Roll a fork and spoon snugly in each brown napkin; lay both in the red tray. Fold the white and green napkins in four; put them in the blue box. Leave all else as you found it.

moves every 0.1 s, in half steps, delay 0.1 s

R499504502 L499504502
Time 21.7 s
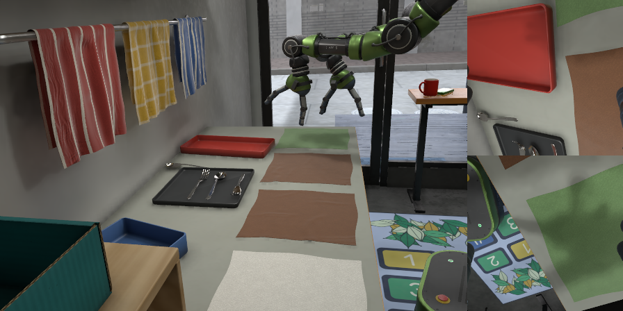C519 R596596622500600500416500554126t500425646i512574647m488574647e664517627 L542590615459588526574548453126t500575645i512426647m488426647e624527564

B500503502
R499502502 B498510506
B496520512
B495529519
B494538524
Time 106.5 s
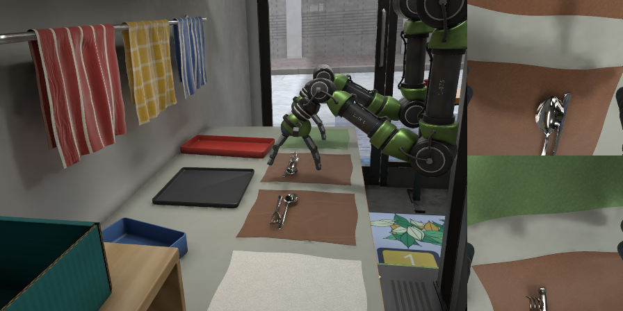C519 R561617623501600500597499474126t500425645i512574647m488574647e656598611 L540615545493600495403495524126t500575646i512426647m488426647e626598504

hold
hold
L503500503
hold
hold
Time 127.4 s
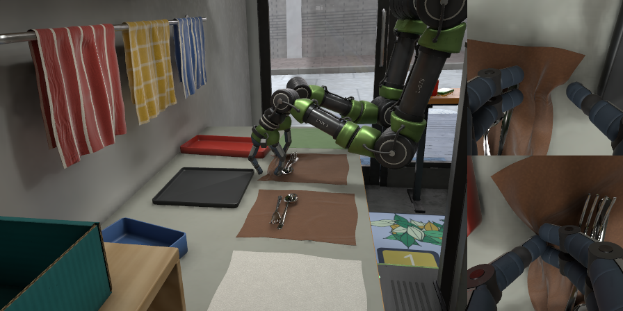C519 R534624596500600500597500476000t500492646i512503647m488503648e633596608 L521625558505600499403505524038t500528646i512473646m488473646e606596515

L498510500
L500512502
L502512501
L502512501
L502512501
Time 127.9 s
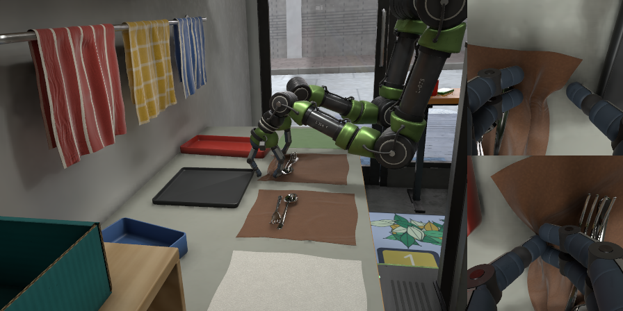C519 R534624596500600500597500476000t500492646i512503647m488503648e633596608 L520627558505600499403505524038t500528646i512473646m488473646e606596515

hold
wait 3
Lt500502500
hold
hold
Lt500502501
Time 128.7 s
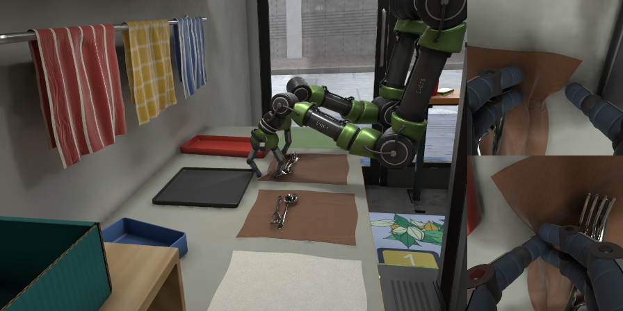C519 R534624596500600500597500476000t500492646i512503647m488503648e633596608 L520627558504600499403504524037t500527645i512473646m488473646e607596515

Lt500503501
hold
hold
hold
Lt500503502
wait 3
Lt500504501
Lt500496500i500505500m500505500
Lt500495500
L506510501
L508510500498500499500t500494500i500505500m500505500
L510510500498500500500i500505500m500505500
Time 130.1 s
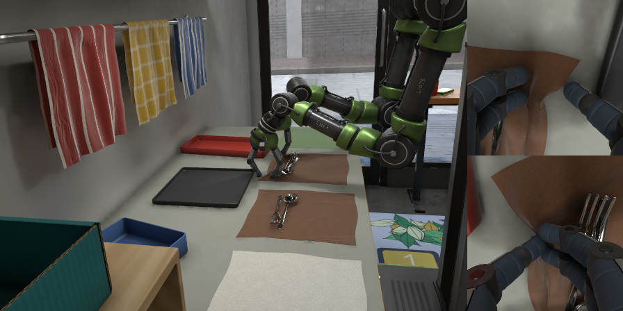C519 R534624596500600500597500476000t500492646i512503647m488503648e633596608 L519627558503600500403503524031t500526646i512478646m488477646e607596515

L512510499t500494499m500505500
L512510499500500500500t500493499i500505500m500505500
Li500505500m500505500
L508508500500500500500i500505500m500505500
L508508500t500494500i500505500m500505500
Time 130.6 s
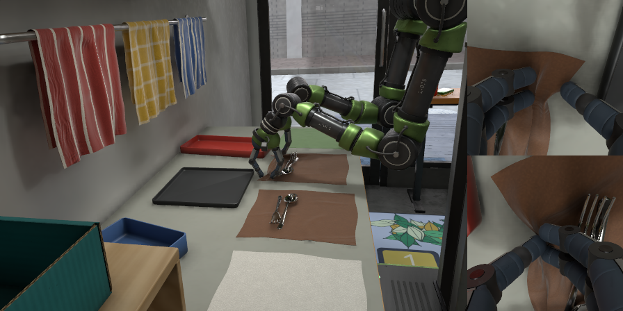C519 R534624596500600500597500476000t500492646i512503647m488503648e633596608 L520627558501600500403501524021t500522646i512484647m488484647e608596514

L510508500500500500500i500505500m500505500
Lt500494500i500505500m500505500
L510508500500500500500t500493499i500505500m500505500
L510508500i500505500m500506500
L510508500498500500500t500493499i500505500m500506500
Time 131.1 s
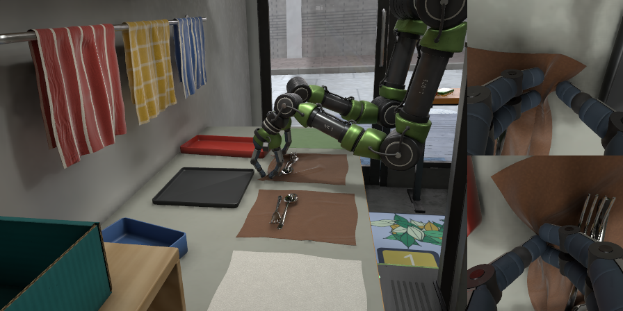C519 R534624596500600500597500476000t500492646i512503647m488503648e633596608 L521627558500600500403500524010t500518646i512491647m488490647e609596514

Lt500494500i500505500m500505500
Lt500495500i500505500m500505500
L500506502t500495500i500505500m500501500
L500506502500500500500t500495500m500499500
Lt500494500m500499500
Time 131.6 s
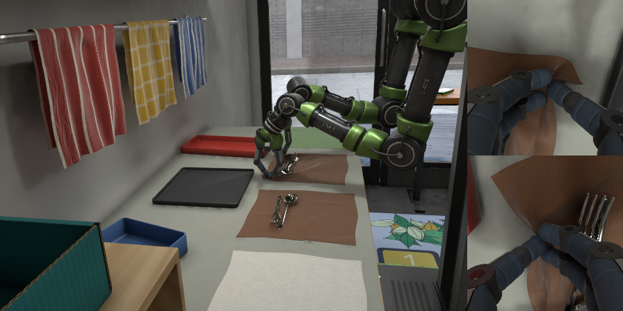C519 R534623596500600500597500476000t500492646i512503647m488503648e633596608 L522627558500600500403500524000t500510646i512497647m488494647e610597513

Lt500494500
Lt500493499
Lt500496499m500502499
Lt500491495i500508496m500507497
Lt500485492i500513494m500512495
Lt500482490i500515492m500514494
